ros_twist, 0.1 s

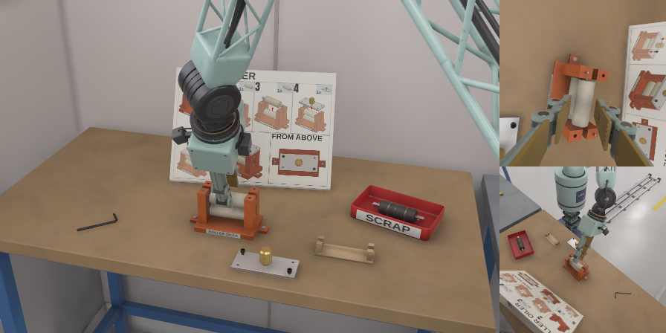R 645 -539 110, 8 -50 -86, 4 -86 51, 42. Camera 301 475 721, 25 -85 -46, -96 -28 0

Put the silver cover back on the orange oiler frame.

twist: {linear: {x: -0.073, y: 0.098, z: 0.044}, angular: {x: -0.17, y: 0.57, z: 1.04}}
gripper: {position: 0.042}
